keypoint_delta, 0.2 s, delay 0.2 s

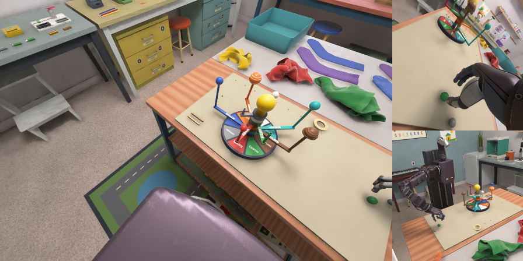R 528 444 63, 0 100 0, -52 -1 85, 34, tips 13 16 105, 20 63 105, 6 63 105, -8 34 56, -18 33 50. Base. Camera 510, 0 85 53, 100 0 0

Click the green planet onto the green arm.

R504502496504500497499501504t500500500i500501500m500500500r500500499l500500500
